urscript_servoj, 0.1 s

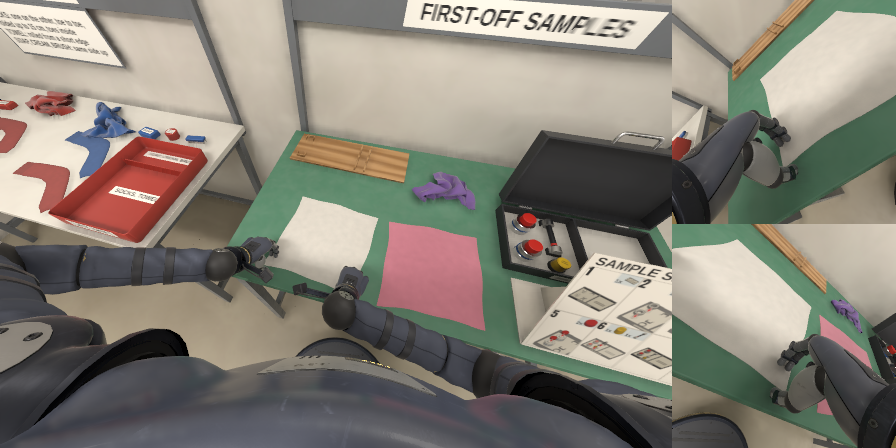R joints 11 14 -72 110 -23 -97 83, 330 -1 868, 0 0 -100, 97 -24 0, 35, tips 15 22 124, 24 72 125, 6 72 125, -10 40 66, -22 39 60. L joints 48 65 -101 117 1 -44 83, 392 248 869, 0 0 -100, -97 24 0, 36, tips 15 -21 125, 23 -72 126, 7 -72 125, -10 -41 66, -22 -39 60. Torso joints 848. Base. Head 6 57. Camera 119 7 1546, 54 5 -84, 10 -100 0
servoj([0.1899, 0.2467, -1.2605, 1.9200, -0.3961, -1.6863, 1.4453]) # right
rq_move(161) # right
set_thumb([0.015, 0.022, 0.124]) # right
set_index([0.024, 0.072, 0.125]) # right
set_middle([0.006, 0.072, 0.125]) # right
set_ring([-0.010, 0.040, 0.066]) # right
set_little([-0.022, 0.039, 0.060]) # right
servoj([0.8347, 1.1396, -1.7705, 2.0495, 0.0101, -0.7601, 1.4543]) # left
rq_move(159) # left
set_thumb([0.015, -0.021, 0.125]) # left
set_index([0.023, -0.072, 0.126]) # left
set_middle([0.007, -0.072, 0.125]) # left
set_ring([-0.010, -0.041, 0.066]) # left
set_little([-0.022, -0.039, 0.060]) # left
set_torso([0.848])
set_base([0.000, 0.000, 0.0000])
set_head([0.0996, 0.9992])

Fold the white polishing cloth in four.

servoj([0.1851, 0.2487, -1.2613, 1.9036, -0.3992, -1.6685, 1.4532]) # right
set_thumb([0.015, 0.022, 0.125]) # right
set_little([-0.021, 0.039, 0.060]) # right
servoj([0.8200, 1.1261, -1.7670, 2.0290, -0.0049, -0.7529, 1.4643]) # left
rq_move(158) # left
set_ring([-0.010, -0.041, 0.065]) # left
set_little([-0.021, -0.039, 0.060]) # left
set_base([0.000, 0.000, 0.0004])
set_head([0.1024, 0.9981])
